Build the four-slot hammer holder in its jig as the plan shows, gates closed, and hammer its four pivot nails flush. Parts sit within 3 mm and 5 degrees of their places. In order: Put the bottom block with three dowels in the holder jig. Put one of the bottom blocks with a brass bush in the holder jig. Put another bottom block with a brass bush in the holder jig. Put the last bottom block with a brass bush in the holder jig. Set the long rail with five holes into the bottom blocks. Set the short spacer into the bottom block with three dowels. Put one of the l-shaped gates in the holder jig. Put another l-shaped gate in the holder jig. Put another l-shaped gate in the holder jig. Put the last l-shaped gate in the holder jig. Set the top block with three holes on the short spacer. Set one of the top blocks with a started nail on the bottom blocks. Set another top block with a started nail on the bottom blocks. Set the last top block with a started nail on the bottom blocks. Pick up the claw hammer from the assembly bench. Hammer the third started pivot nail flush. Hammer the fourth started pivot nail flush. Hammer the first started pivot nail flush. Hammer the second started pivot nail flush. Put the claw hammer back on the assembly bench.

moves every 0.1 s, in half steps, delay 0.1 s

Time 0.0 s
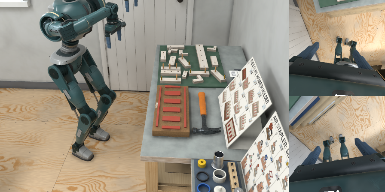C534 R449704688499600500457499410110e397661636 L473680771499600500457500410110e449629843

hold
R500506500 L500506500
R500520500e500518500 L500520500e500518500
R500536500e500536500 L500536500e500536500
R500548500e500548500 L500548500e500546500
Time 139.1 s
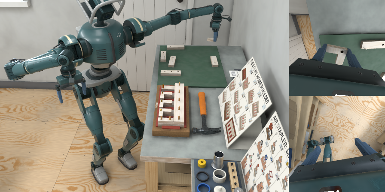C534 R407718567499600500418500443110e339687583 L617734767503600496468497405062e543690756

L446460423502546500500
L439476411502554500500
L434490404502558500500
L434496404500556500500
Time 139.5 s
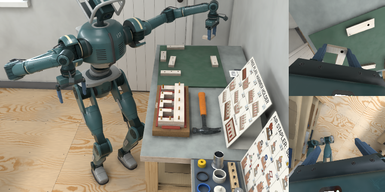C534 R407718567499600500418500443110e339687583 L604726748503600498433500425062e532690767

L436500403500556502500
L436502403500558502500
L434502402502558500500e498508502
L434502402502558500500
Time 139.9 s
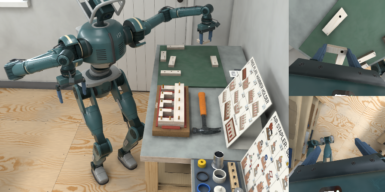C534 R407718567499600500418500443110e339687583 L592726730502600498412501453062e530690769

L434502402500558502500
L434502402500558502500
L434502402500558502500
L434502402502558502500
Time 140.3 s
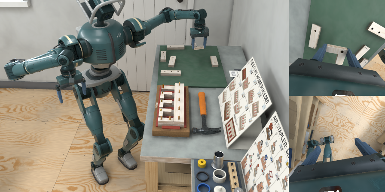C534 R407718567499600500418500443110e339687583 L578726710502600498400502493062e532691768

L434502402502558502500
L436500403500556500500
L436500403500556500500
L436500403500556500500
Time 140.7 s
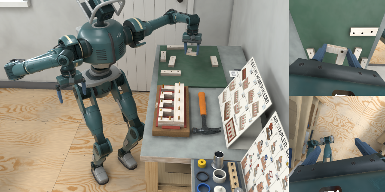C534 R407718567499600500418500443110e339687583 L565726690501600499406502534062e540691760

L436500403500556502500
L436500403500556502500
L437500405502556500500
Re502500500 L437500405502556500500e546500397
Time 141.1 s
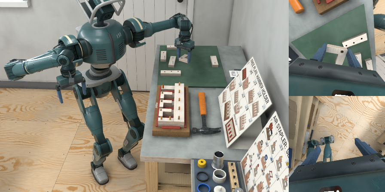C534 R407718567499600500418500443110e339687583 L549726667500600500431501573062e554693739

L436500403500556500500e538496392
L436500403500556502500e530498384
L436502403500556502500e521502383
L437504405500554502500e509500381
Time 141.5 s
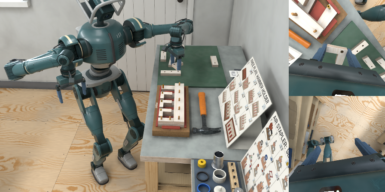C534 R407718567499600500418500443110e339687583 L537727649499600501462499593062e560692720

L437510405500554500500e501504384
L437518407498554500500e492492394
L450532423498546500500e490490420
L465542444500532500500
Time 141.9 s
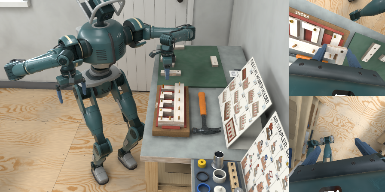C534 R407718567499600500418500443110e339687583 L524730630499600501501499600062e560692695

L480540469500518502500
L493532490
L500518500498500500500
hold
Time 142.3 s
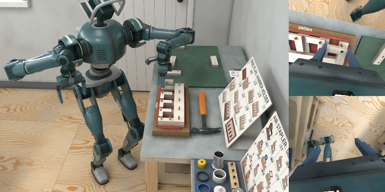C534 R407718567499600500418500443110e339687583 L520737624499600501512499599062e558694687

hold
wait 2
L498504502500498502500
L496508502
L498510502
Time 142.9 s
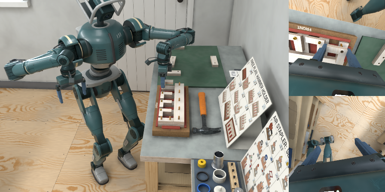C534 R407718567499600500418500443110e339687583 L520738625498600500512500599062e558694688

L500510500
L500510500
L500512500
L500516500
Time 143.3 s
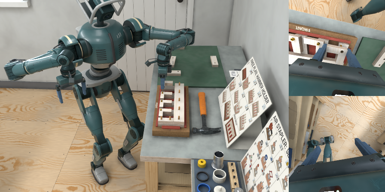C534 R407718567499600500418500443110e339687583 L520740625498600500511500599062e558695688

L500500500
hold
hold
hold
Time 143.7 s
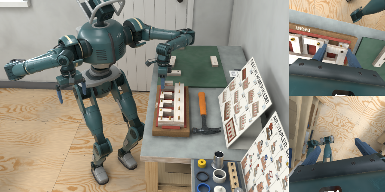C534 R407718567499600500418500443110e339687583 L520740625498600501511500599062e558696688

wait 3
L500500498
L500502496
L502502498502498500500
L502502502
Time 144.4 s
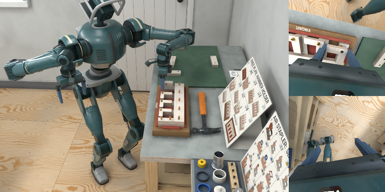C534 R407718567499600500418500443110e339687583 L520740624498600501511499599062e558696687

L502502504500500500500
L502502506
L498502506
L494502504
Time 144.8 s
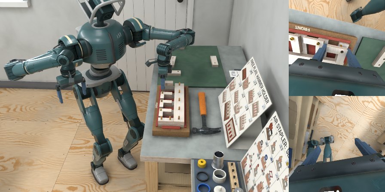C534 R407718567499600500418500443110e339687583 L520740625498600501511499599062e559696688

L494504500
L496504496
L498504494
L500504494
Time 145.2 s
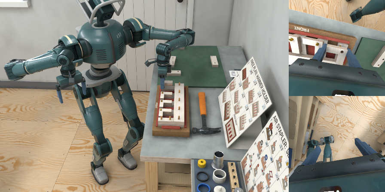C534 R407718567499600500418500443110e339687583 L519740626498600501511499599062e558696688

L502504496
L504502500
L502504502
L500508502
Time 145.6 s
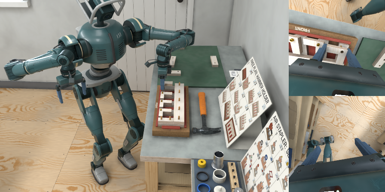C534 R407718567499600500418500443110e339687583 L520741625498600501511499599062e558696688

L500512502
L500512500
L500512500
L500510500
